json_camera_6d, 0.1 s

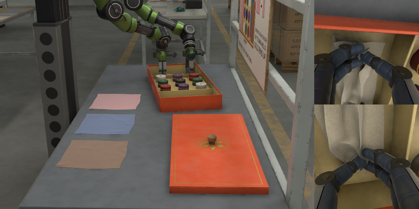R 27 -158 2335, 3 97 24, 11 24 -96, 0, tips 0 -9 145, 12 1 147, -12 1 146. L 184 -167 2352, 3 97 24, 11 24 -96, 0, tips 0 -1 142, 12 -12 145, -12 -11 145. Base. Camera 1480, -2 -94 -34
{"right": {"position": [0.027, -0.158, 2.335], "rotation": [0.993, -0.057, 0.104, 0.115, 0.236, -0.965], "gripper": 0.000, "thumb": [0.000, -0.009, 0.145], "index": [0.012, 0.001, 0.147], "middle": [-0.012, 0.001, 0.146]}, "left": {"position": [0.184, -0.167, 2.352], "rotation": [0.993, -0.057, 0.103, 0.113, 0.237, -0.965], "gripper": 0.000, "thumb": [0.000, -0.001, 0.142], "index": [0.012, -0.012, 0.145], "middle": [-0.012, -0.011, 0.145]}, "base": [0.000, 0.000, 0.000]}

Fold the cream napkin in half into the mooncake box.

{"right": {"position": [0.027, -0.158, 2.335], "rotation": [0.993, -0.056, 0.104, 0.114, 0.236, -0.965], "gripper": 0.000, "thumb": [0.000, -0.001, 0.142], "index": [0.012, 0.000, 0.145], "middle": [-0.012, 0.000, 0.144]}, "left": {"position": [0.184, -0.167, 2.352], "rotation": [0.993, -0.056, 0.103, 0.113, 0.237, -0.965], "gripper": 0.000, "thumb": [0.000, 0.001, 0.142], "index": [0.012, -0.005, 0.144], "middle": [-0.012, -0.005, 0.144]}, "base": [0.000, 0.000, 0.000]}
